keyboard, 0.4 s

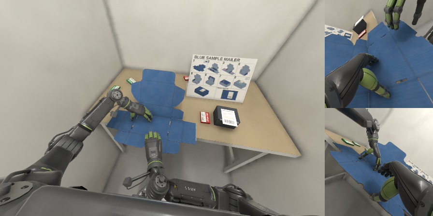R -63 541 233, -10 82 56, -13 -57 81, 70, tips 14 4 124, 21 89 125, 4 89 125, -13 90 122, -28 92 108. L -137 572 402, 3 100 2, -100 3 5, 96, tips 16 12 123, 21 -104 124, 2 -111 125, -13 -105 122, -28 -103 103. Base. Head 7 49. Camera 586, 0 75 66, 100 0 0

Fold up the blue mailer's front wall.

R> d1 f27 w25 e1 x1 L> x5 thumb 0 -2 1 index 0 2 1 middle 1 6 1
